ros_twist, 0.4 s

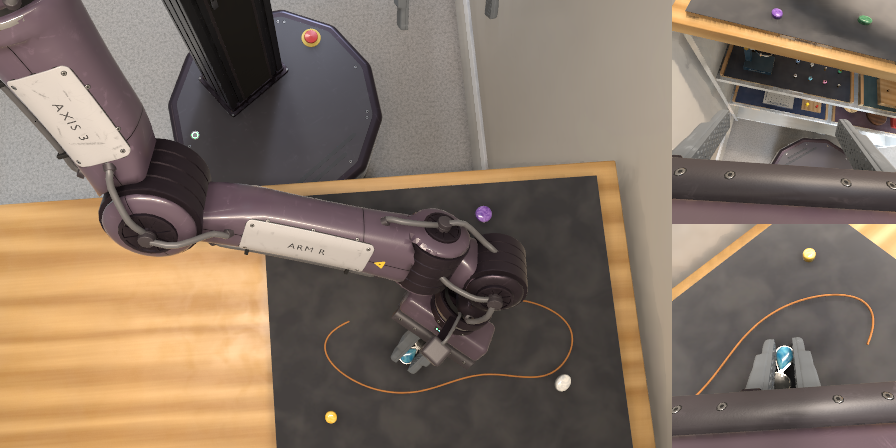R 559 -185 32, 14 -60 -79, -97 -24 1, 17. L 258 150 108, 55 -40 -73, -53 -85 8, 110. Base. Camera 433 -218 840, -9 10 -99, 67 74 2

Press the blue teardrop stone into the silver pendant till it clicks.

right_twist: {linear: {x: -0.001, y: 0.001, z: -0.003}, angular: {x: 0.00, y: 0.00, z: 0.00}}
right_gripper: {position: 0.032}
left_twist: {linear: {x: 0.000, y: 0.000, z: 0.000}, angular: {x: 0.00, y: 0.00, z: 0.00}}
left_gripper: {position: 0.110}
cmd_vel: {linear: {x: 0.000, y: 0.000}, angular: {z: 0.000}}
